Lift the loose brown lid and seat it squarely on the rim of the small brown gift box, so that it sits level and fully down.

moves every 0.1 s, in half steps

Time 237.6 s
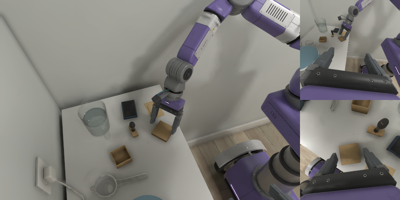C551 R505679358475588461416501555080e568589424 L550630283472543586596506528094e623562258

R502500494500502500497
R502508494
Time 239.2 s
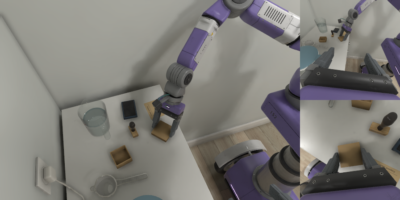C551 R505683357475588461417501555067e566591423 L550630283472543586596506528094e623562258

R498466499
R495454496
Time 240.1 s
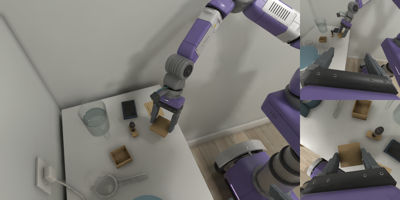C551 R503672355474588461418500557067e568586422 L551630284472544586596507528094e623562258

R451470454500522508500
R442478449501530511500
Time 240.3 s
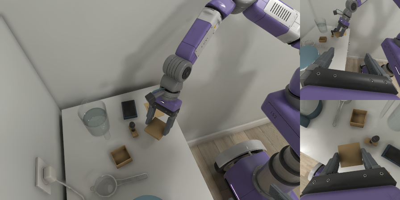C551 R498669350469587463422499563066e566584417 L551630283472543586596507528094e623562258

R439486448501534511500
R438494450501534511500
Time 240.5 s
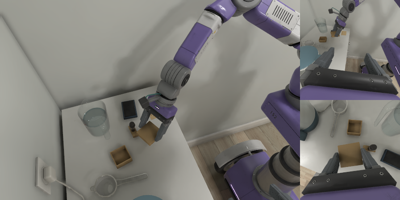C551 R492667345461586468431496572067e564582408 L551630283472543586596507528094e623562258

R434502455500534513500
R432508462501532511500
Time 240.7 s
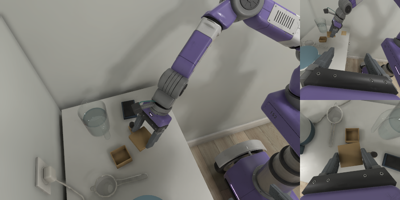C551 R485667340454585473441493580067e562582399 L551630283472544586596507528094e623562258

R444516472501524509500
R460524481502514507500
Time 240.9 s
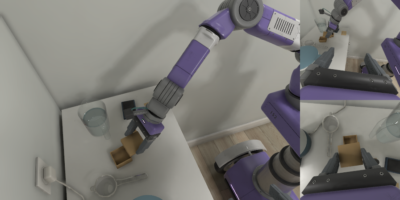C551 R478669336449583478449491585067e559585391 L550630283472543586596506528094e623562258

R480518492
R492508498
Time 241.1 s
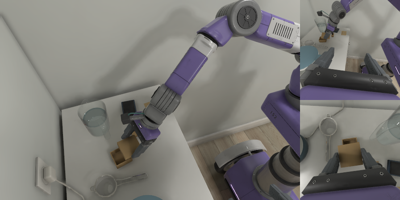C551 R476671335447583480451490587067e558587388 L550630283472543586596506528094e623562258

hold
hold
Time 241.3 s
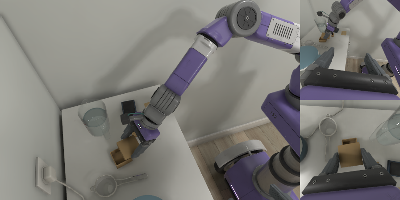C551 R475671335447582480451490587067e558588388 L551630283472543586596507528094e623562258

R489508495500502500500
R477516487
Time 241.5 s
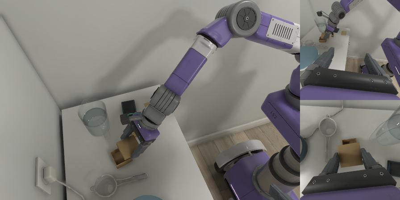C551 R474672335447582480451490587067e558589388 L551630283472543586596507528094e623562258

R472520481501502498500
R474518484
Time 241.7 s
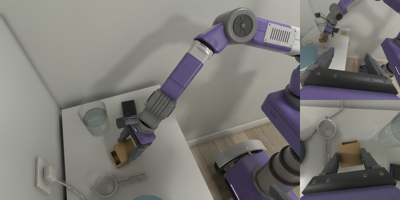C551 R471674333447583481452490587067e556593386 L550630283472543586596506528094e623562258

R480516490
R484514497
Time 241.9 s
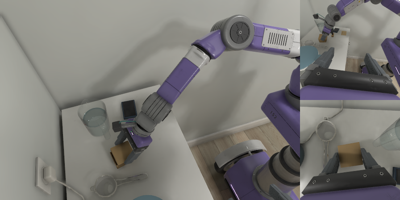C551 R469676331448583481452490587067e555597384 L550630283472543586596506528094e623562258

R489510501
R493508502
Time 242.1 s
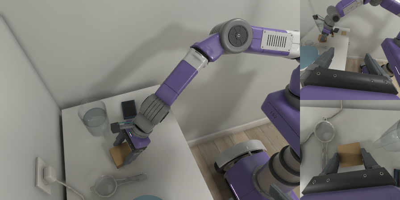C551 R468677332448583481452490587067e554599383 L551630283472543586596506528094e623562258

R493504502
R493500504
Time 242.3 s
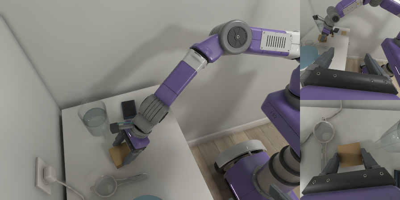C551 R467677332447583481452490587067e554600383 L551630283472543586596507528094e623562258

R494500505499500498500
R497504503498500493500
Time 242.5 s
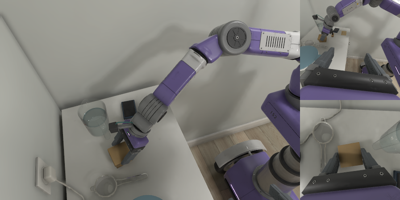C551 R467677332448583480452490587067e554600384 L551630283472543586596506528094e623562258

R499508502497500491500
R500508500497500489500
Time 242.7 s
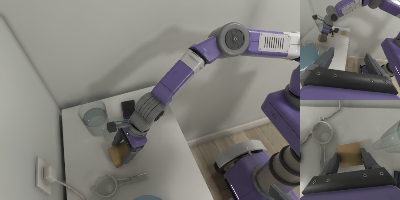C551 R466678332451585479452493587067e553603384 L551630283472543586596507528094e623562258

R498510499497500489500
R498510499497500489500
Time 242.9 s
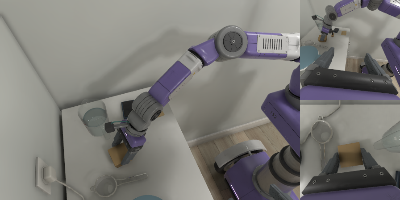C551 R466679332455587479451496587067e553606383 L551630283472543586596506528094e623562258

R500510500497500491500
R502508501496500493500
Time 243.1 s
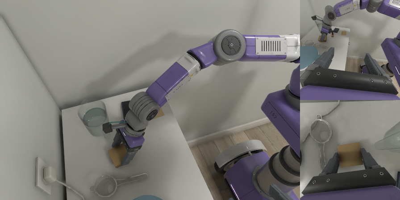C551 R466680332458588477451499587067e553608383 L550630283472543586596506528094e623562258

hold
R500504500501500498500
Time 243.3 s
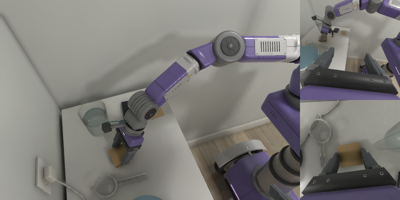C551 R466680332459588476451501587067e552609383 L551630283472543586596507528094e623562258

hold
hold
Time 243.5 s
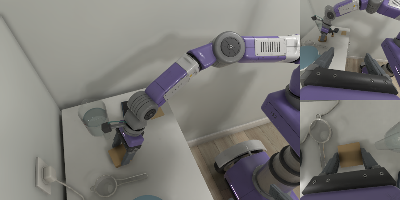C551 R466680332460589477451501587067e552609382 L551630283472543586596507528094e623562258

R500504500500500500510
R500504500500500500506
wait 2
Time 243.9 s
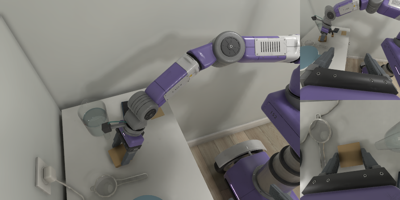C551 R466680332460588477451501587067e552609383 L551630283472543586596507528094e623562258

hold
hold
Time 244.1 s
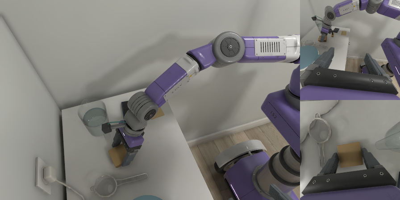C551 R466681332460589477451501587073e552609383 L550630283472543586596506528094e623562258

R501494498
R501478498
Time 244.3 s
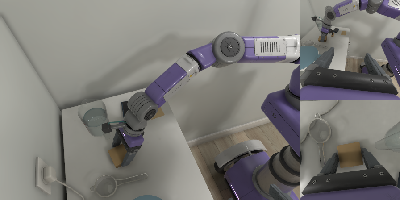C551 R466681332460589477451501587073e552609383 L551630283472543586596506528094e623562258

R502456501
R507434504
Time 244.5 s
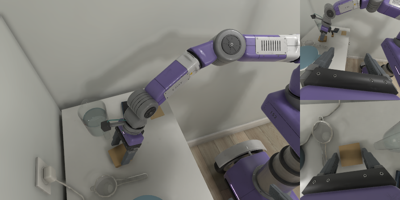C551 R467676332460589477451501587073e553606383 L550630283472543586596506528094e623562258

R516418509500500500521
R529414515
